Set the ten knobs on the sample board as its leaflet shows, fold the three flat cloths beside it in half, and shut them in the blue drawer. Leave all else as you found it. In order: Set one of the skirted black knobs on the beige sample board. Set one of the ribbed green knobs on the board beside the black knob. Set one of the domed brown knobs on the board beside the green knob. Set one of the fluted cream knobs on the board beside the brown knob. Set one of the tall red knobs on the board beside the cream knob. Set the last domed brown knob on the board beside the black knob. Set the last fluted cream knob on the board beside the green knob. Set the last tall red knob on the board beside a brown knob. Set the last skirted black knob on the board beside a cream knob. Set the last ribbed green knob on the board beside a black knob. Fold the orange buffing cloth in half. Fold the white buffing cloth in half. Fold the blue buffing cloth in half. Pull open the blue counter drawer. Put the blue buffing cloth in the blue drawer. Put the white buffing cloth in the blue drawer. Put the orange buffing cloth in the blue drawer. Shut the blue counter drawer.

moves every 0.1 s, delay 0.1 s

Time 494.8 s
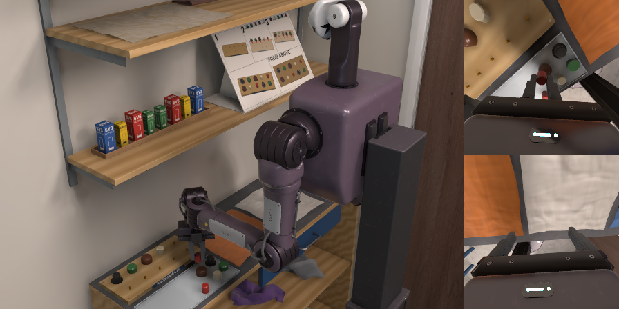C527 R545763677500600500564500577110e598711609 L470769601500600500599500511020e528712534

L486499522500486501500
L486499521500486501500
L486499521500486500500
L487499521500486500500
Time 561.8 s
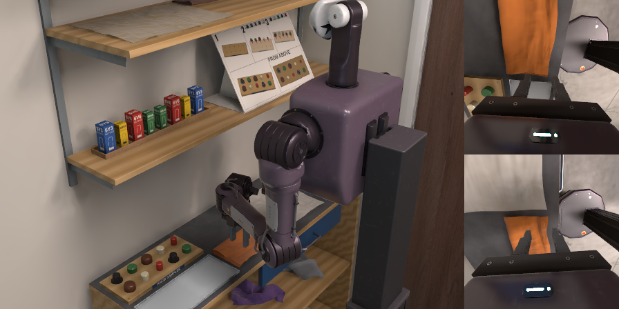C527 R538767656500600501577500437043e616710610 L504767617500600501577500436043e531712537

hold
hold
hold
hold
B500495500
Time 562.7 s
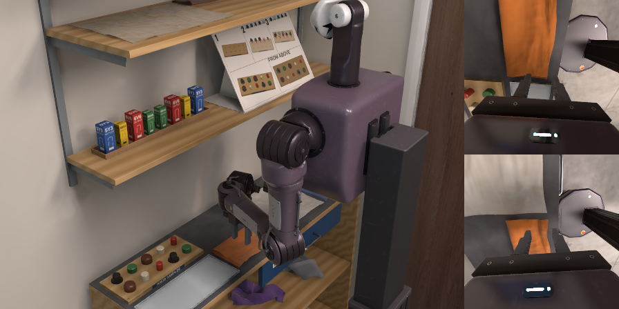C527 R540766660500600500577500437043e619710615 L507767621501600501577500436043e535712542

B503451500
B503447500
B502444500
B502443500
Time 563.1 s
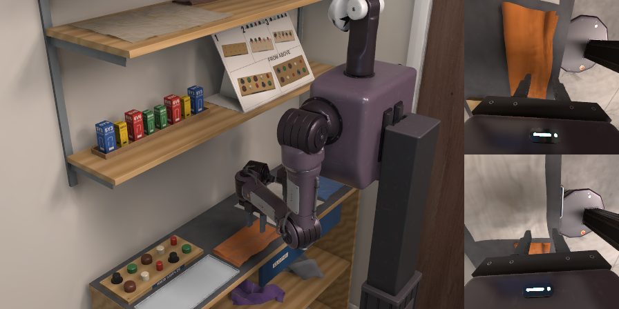C527 R554767678500600500577500437043e632710632 L520767639500600500577500436043e548712559

B502443500
B503446500
B503449500
B502455500
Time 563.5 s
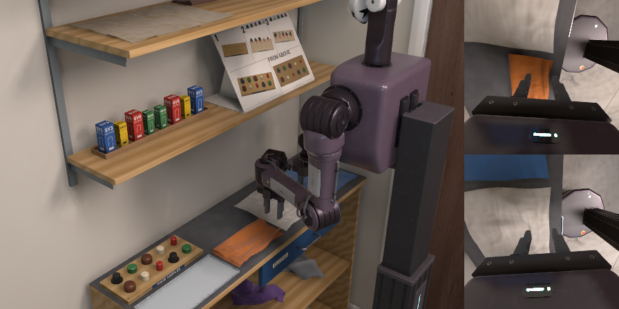C527 R571767701499600500577500437043e650710656 L538766661500600500577500436043e566712584

B501462500
B501470500
B501479500
B501489500
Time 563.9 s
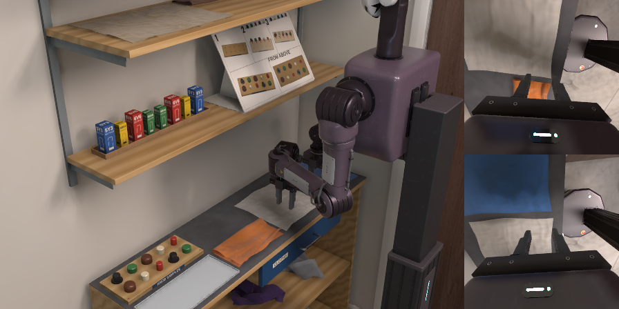C527 R581767713499600500577500437043e659710668 L547767674500600500577500436043e575712595

hold
hold
hold
hold
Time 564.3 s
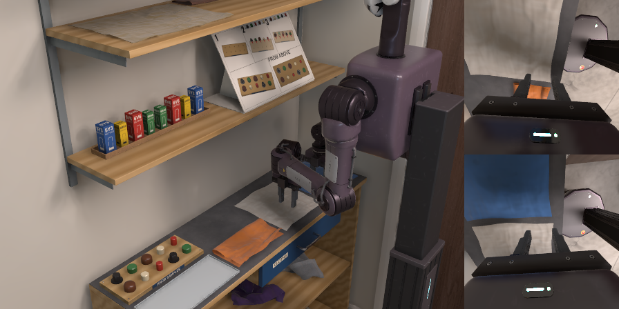C527 R581767714500600500577500437043e659710668 L548767675500600500577500436043e575712596

hold
hold
hold
hold
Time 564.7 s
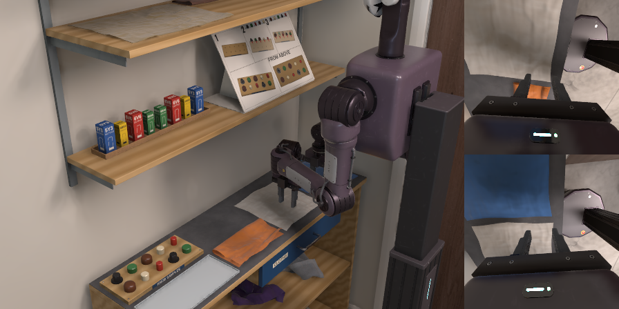C527 R581767714500600500577500437043e659710668 L548767675500600500577500436043e575712596

hold
R497500501 L497500501
R492501505 L492501505
R485502510 L484502510
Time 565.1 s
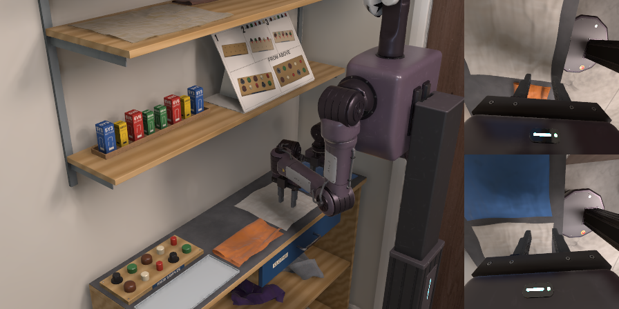C527 R581767715500600500577500437043e659710668 L547767676500600500577500436043e575712596

R478503514 L478503514
R475503516 L476503516
R475503515 L475503516
R476502514 L476503515
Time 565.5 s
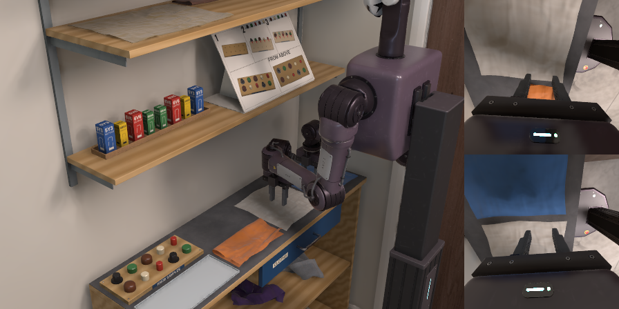C527 R570769722500600500577500437043e646712675 L537768683500600500577500436043e566710605

R477502515 L476503514
R477503516 L476503514
R476503515 L476503515
R476503515 L476503516
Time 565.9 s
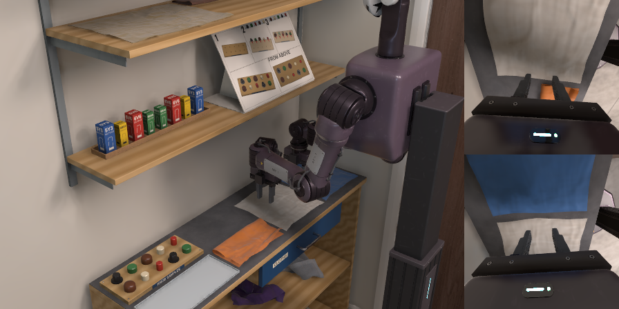C527 R559770729500600500577500437043e635711681 L526770689500600500577500436043e556706612

R476503515 L475502516
R476503515500501500500 L476502515
R477504514 L477504515
R482510512 L482511513
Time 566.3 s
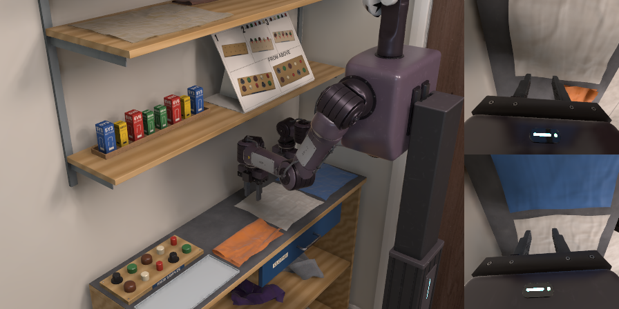C527 R549772735500600499577499436043e626709686 L516772696500600500577500436043e548702618

R488517510 L487517509
R492523506 L493523506
R496525503 L496525503
R499519501 L498519500
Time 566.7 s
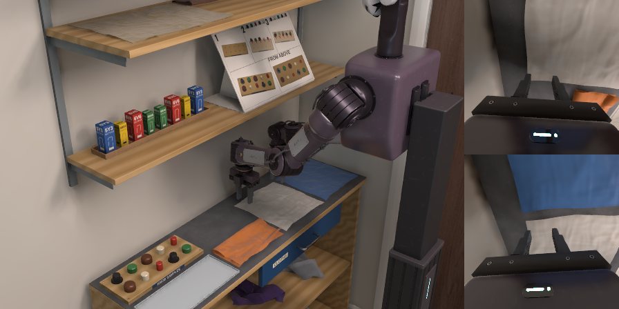C527 R542781740500600499577499436043e615704691 L509781701501600500577499436043e541693627

R500511500 L500511499
hold
R502501498 L502501498
hold
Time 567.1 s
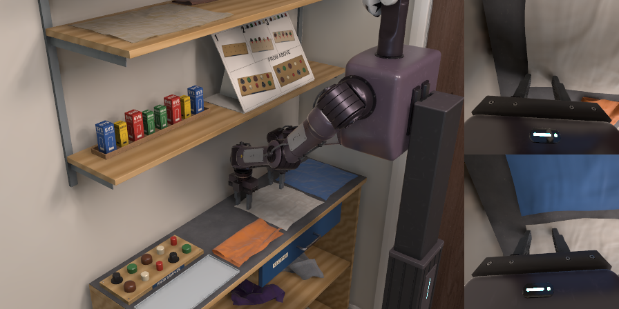C527 R542785740500600500577500436043e614704692 L508785701500600500577500436043e540692628

hold
R502501498500500500495 L503501497500500500495
R503501497500500500490 L504501497500500500490
R504501496 L505501496
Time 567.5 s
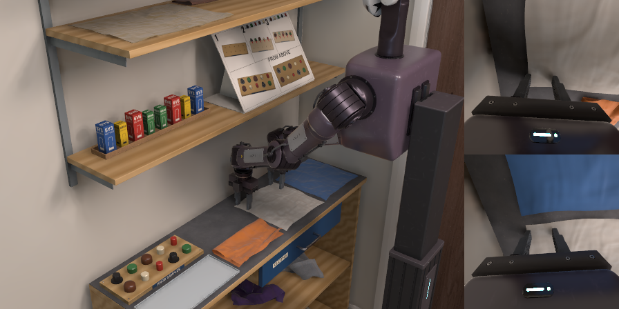C527 R542785740499600500577500436043e615704691 L508785701500600500577501436043e540692628

R505501496500500499490 L506501495500500499490
R505501496500500499495 L505501495500500500490
R505501497500500500490 L504501496500500500490
R505501497 L504501496
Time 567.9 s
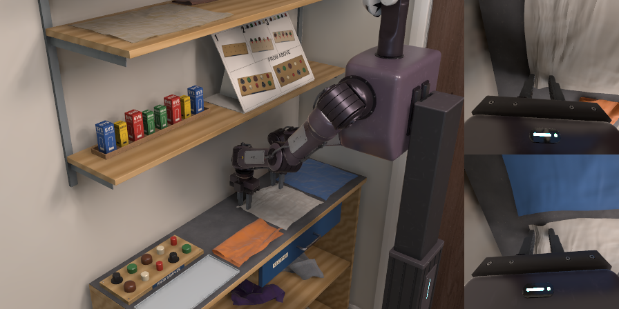C527 R543785739500600501577501436021e616705690 L509785700500600500577500436023e541694626

R504501497499500500497 L504501496500500500494
R505501497 L505501495
R505501496500500499494 L504501495499500499495
R505501496 L505501494
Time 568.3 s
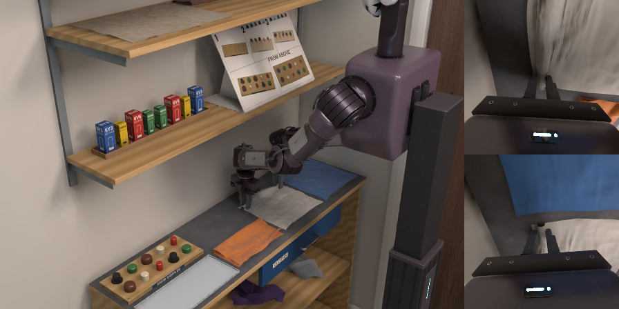C527 R544785738499600500577501436013e617705690 L510785700500600500577501436013e541695625

R505501496500500499494 L504501495500500500494
R506501496499500500494 L505501495500500500494
R506501496499500500495 L505501494500500500495
R505501497500500499495 L504501495500500500495
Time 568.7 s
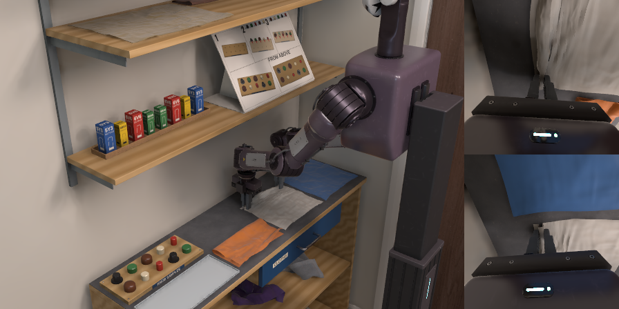C527 R545785737499600500577501436009e618706689 L511785699500600501577501436009e542696624

R504501497500500499495 L503501496499500499495
R503501498 L503501496499500499500
hold
L502501497
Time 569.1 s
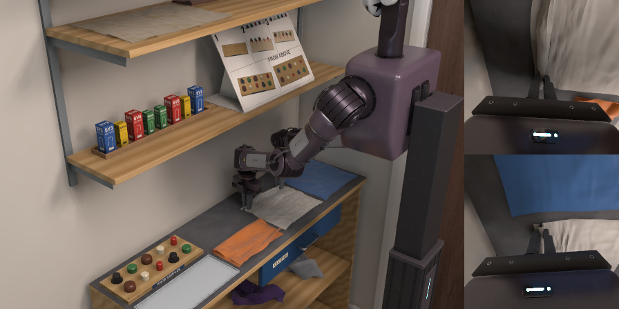C527 R545785737500600500577500436008e619706688 L512785699500600501577500436008e542696623

hold
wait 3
R503499498500500500500 L502499497500500500500
R503495498501500501500 L503495496500500501500
R503488498502500502500 L503489496501500502500
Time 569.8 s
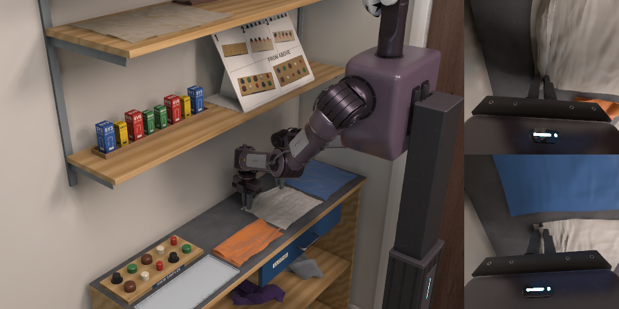C527 R546785737499600500577501436008e619706688 L512785699500600501577501436008e542697623

R504483497502500502500 L503483496503500503500
R506482495502500503500 L505481494503500503500
R507483494503500503500 L507483493502500503500
R508485493503500503500 L507485492502500503500
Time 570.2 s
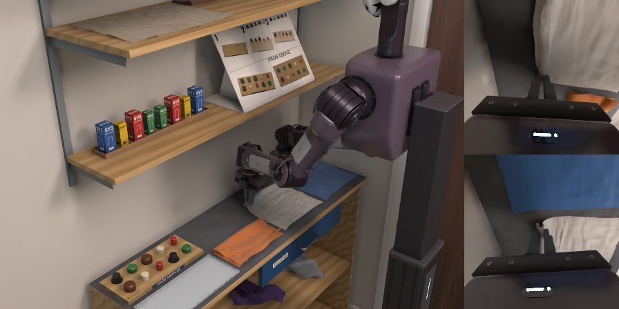C527 R548777735495600504577507436008e627709684 L514777696495600504577507436008e545702614

R508486492503500503500 L508486492503500503500
R510487491503500503500 L510487491503500503500
R511488490503500503500 L511489490502500503500
R512490489502500503500 L511491489502500503500
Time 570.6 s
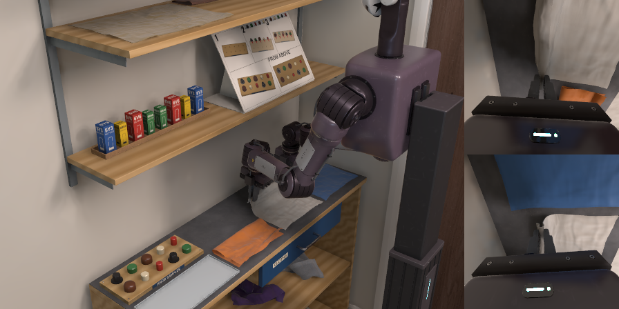C527 R552772731490599509576514437008e635711680 L518772693490599509576513437008e549706606

R512492489502500503500 L512492488502500503500
R512494489502500503500 L513493488502500503500
R513495489503501503500 L512495488503500503500
R513496488503500502500 L512496488503500503500
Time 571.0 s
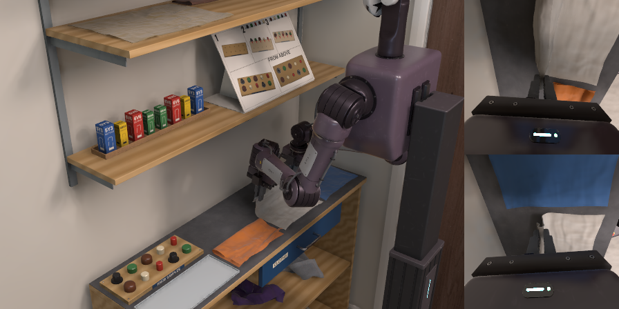C527 R557769727485598512575520437008e644712675 L523769688485598512575519437008e551708597

R514498487502500502500e522499495 L513498488502500503500
R514500488502500503500 L513500488502500503500
R514501488503500503500 L513501488503500502500
R513502488503500503500 L513503487503500502500
